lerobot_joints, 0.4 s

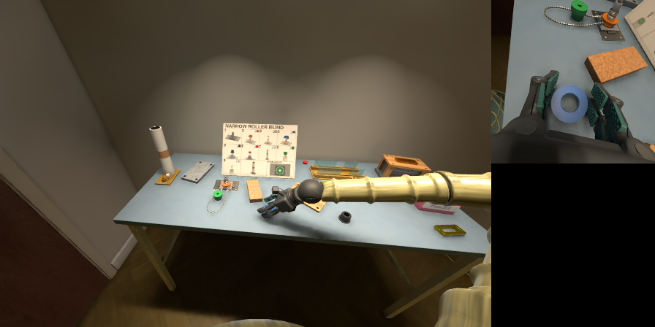R joints 117 71 47 134 71 30 20, 612 -205 33, 43 52 -73, 77 -64 0, 60. Torso joints 611. Head -11 34. Camera 137 -18 608, 81 -16 -56, -19 -98 0
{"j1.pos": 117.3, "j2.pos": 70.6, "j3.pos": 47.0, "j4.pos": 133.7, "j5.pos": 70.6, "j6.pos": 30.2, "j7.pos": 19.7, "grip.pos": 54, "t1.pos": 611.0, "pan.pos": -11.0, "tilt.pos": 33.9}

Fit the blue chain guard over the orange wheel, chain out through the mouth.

{"j1.pos": 117.3, "j2.pos": 70.6, "j3.pos": 47.0, "j4.pos": 133.6, "j5.pos": 70.7, "j6.pos": 30.1, "j7.pos": 19.6, "grip.pos": 46, "t1.pos": 611.0, "pan.pos": -10.9, "tilt.pos": 33.9}
